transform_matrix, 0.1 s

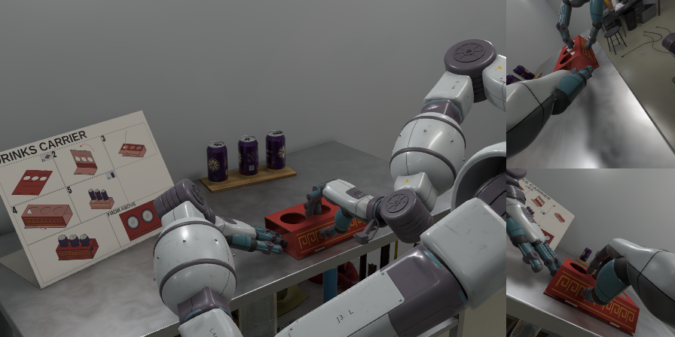R 620 186 867, 64 7 -76, 76 7 65, 36, tips 21 31 153, 30 88 155, 6 86 154. L 650 380 772, 3 -8 -100, -20 98 -9, 38, tips 73 -128 92, 38 -179 117, 6 -194 120. Base. Camera -442 970 1530, 80 -46 -37, -51 -86 -2
right matrix: -0.096 0.759 0.644 0.620 0.995 0.069 0.067 0.186 0.007 0.648 -0.762 0.867; gripper: 0.036; thumb: 0.021 0.031 0.153; index: 0.030 0.088 0.155; middle: 0.006 0.086 0.154
left matrix: -0.979 -0.201 0.026 0.650 -0.202 0.976 -0.082 0.380 -0.009 -0.086 -0.996 0.772; gripper: 0.038; thumb: 0.073 -0.128 0.092; index: 0.038 -0.179 0.117; middle: 0.006 -0.194 0.120
base: 0.000 0.000 0.000

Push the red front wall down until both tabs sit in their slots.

right matrix: -0.096 0.733 0.674 0.622 0.995 0.069 0.066 0.186 0.002 0.677 -0.736 0.863; gripper: 0.037; thumb: 0.022 0.029 0.154; index: 0.030 0.087 0.155; middle: 0.006 0.086 0.155
left matrix: -0.981 -0.191 -0.017 0.648 -0.192 0.981 0.023 0.380 0.013 0.026 -1.000 0.757; gripper: 0.023; index: 0.038 -0.177 0.120; middle: 0.006 -0.179 0.137
